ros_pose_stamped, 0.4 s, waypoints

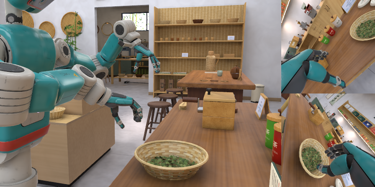R 325 44 935, 25 24 -94, 68 65 35, 28, tips 10 12 82, 13 50 83, 3 49 83, -8 50 81, -18 51 72. L 296 309 1040, 0 0 -100, -100 0 0, 63, tips 10 8 81, 14 -69 82, 3 -70 83, -8 -70 80, -19 -69 68. Camera 532 -556 1111, -28 95 -16, 96 28 0
right_pose: {position: {x: 0.3247, y: 0.0440, z: 0.9351}, orientation: {x: 0.385, y: 0.906, z: 0.163, w: 0.067}}
right_gripper: {position: 0.0282}
right_thumb: {thumb_x: 0.0101, thumb_y: 0.0116, thumb_z: 0.0824}
right_index: {index_x: 0.0133, index_y: 0.0501, index_z: 0.0828}
right_middle: {middle_x: 0.0026, middle_y: 0.0493, middle_z: 0.0829}
right_ring: {ring_x: -0.0085, ring_y: 0.0502, ring_z: 0.0807}
right_little: {little_x: -0.0181, little_y: 0.0515, little_z: 0.0719}
left_pose: {position: {x: 0.2956, y: 0.3091, z: 1.0399}, orientation: {x: 0.707, y: -0.707, z: 0.000, w: 0.002}}
left_gripper: {position: 0.0634}
left_thumb: {thumb_x: 0.0099, thumb_y: 0.0076, thumb_z: 0.0813}
left_index: {index_x: 0.0139, index_y: -0.0694, index_z: 0.0821}
left_middle: {middle_x: 0.0027, middle_y: -0.0697, middle_z: 0.0827}
left_ring: {ring_x: -0.0083, ring_y: -0.0702, ring_z: 0.0802}
left_little: {little_x: -0.0186, little_y: -0.0686, little_z: 0.0676}

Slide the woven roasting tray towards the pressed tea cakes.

right_pose: {position: {x: 0.3234, y: 0.0432, z: 0.9485}, orientation: {x: 0.388, y: 0.905, z: 0.160, w: 0.068}}
right_gripper: {position: 0.0286}
right_thumb: {thumb_x: 0.0102, thumb_y: 0.0115, thumb_z: 0.0819}
right_index: {index_x: 0.0133, index_y: 0.0504, index_z: 0.0826}
right_middle: {middle_x: 0.0021, middle_y: 0.0487, middle_z: 0.0825}
right_ring: {ring_x: -0.0084, ring_y: 0.0511, ring_z: 0.0807}
right_little: {little_x: -0.0180, little_y: 0.0514, little_z: 0.0726}
left_pose: {position: {x: 0.2956, y: 0.3095, z: 1.0403}, orientation: {x: 0.707, y: -0.707, z: 0.000, w: 0.001}}
